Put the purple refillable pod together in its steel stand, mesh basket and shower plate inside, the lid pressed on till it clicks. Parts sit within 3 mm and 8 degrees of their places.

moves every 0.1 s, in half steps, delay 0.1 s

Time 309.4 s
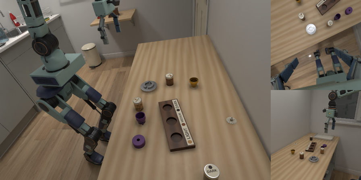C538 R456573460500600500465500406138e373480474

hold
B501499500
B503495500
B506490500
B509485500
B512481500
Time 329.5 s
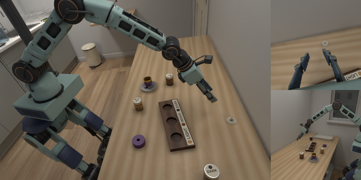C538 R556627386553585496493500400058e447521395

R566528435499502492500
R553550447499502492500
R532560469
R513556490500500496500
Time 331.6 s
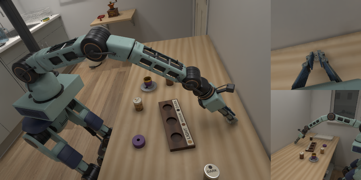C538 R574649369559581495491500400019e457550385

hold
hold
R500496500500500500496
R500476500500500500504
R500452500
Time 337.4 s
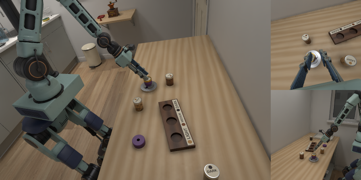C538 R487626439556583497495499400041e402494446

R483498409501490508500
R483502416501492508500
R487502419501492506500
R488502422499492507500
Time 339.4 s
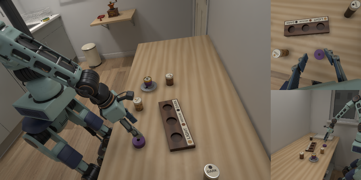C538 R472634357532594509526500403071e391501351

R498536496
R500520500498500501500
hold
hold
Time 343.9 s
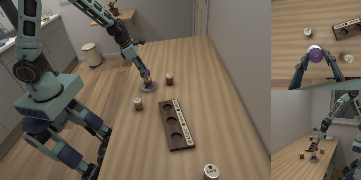C538 R489623445533594500502499400054e418491412

R504520520
R500514504
hold
hold
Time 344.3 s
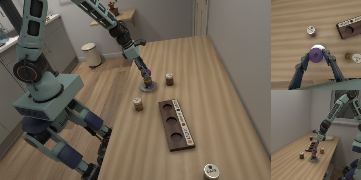C538 R490627451533594500500500400054e422494417

R500500500
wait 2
R503516497
R504532494
R505532496
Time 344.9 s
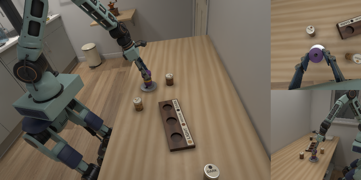C538 R490630451533594500500500400054e422495418

R501522497
R499518498
R500518500
R500518500
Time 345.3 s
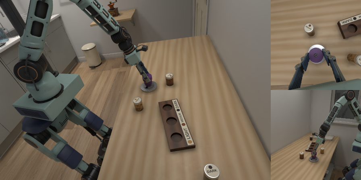C538 R491634450533594500500500400054e425497420

R500518500
R500518500
R498518501
R498522501
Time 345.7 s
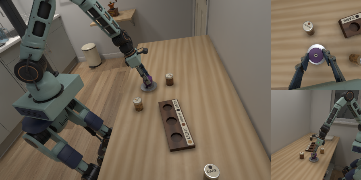C538 R491638450533594500500500400054e427499423

R499528498
R499528498
hold
R499514498
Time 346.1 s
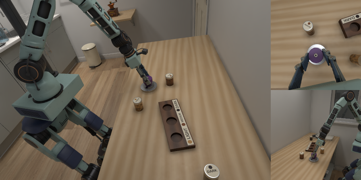C538 R491639450535594500500500400055e427499425

R500500500
R500492500
R500486500
R500488500
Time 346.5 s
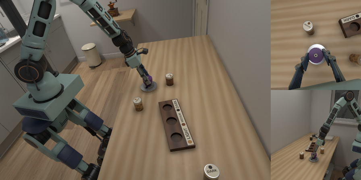C538 R491638450533594500500500400054e427499424

hold
hold
R500504500
R500508500
R500512500
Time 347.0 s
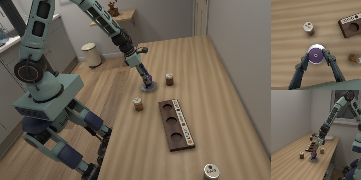C538 R491637450533594500500500400054e427499423

R500510500e509508496
Re508506492
R500504500501500502500
hold
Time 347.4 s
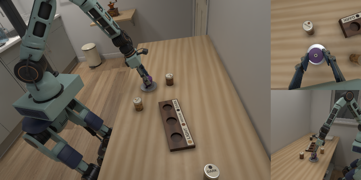C538 R491639450533594500500500400054e428500423

hold
R500504500500500500521
hold
hold
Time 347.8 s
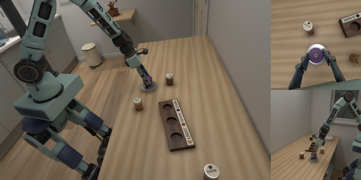C538 R491639450533594500500500400054e428500422

hold
hold
hold
R500496500
R500480500
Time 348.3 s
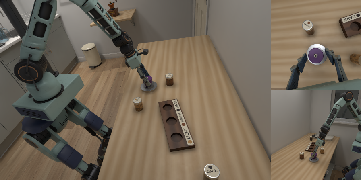C538 R491639450533594500500500400076e428500422

R497460499
R490440498
R478430501
R461436499
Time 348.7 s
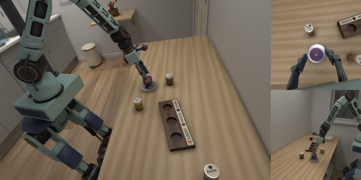C538 R490631450533594500500500400076e424496418

R448448501
R454464500
R468476501
R483490501
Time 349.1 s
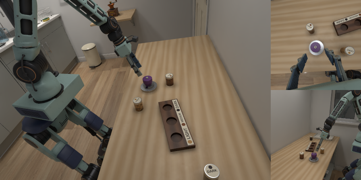C538 R480619450533594500500500400076e411488414

R494498501
hold
hold
hold
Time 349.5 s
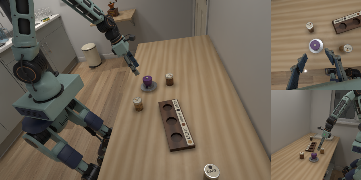C538 R478618450533594500500500400076e409487414

hold
hold
hold
hold
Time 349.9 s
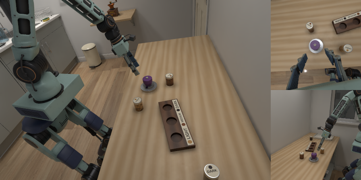C538 R478618450533594500500500400076e409487414

hold
hold
hold
hold
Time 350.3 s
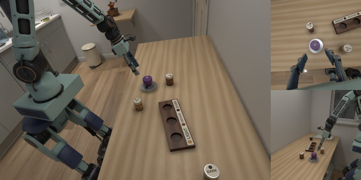C538 R478618450533594500500500400076e409487414

done
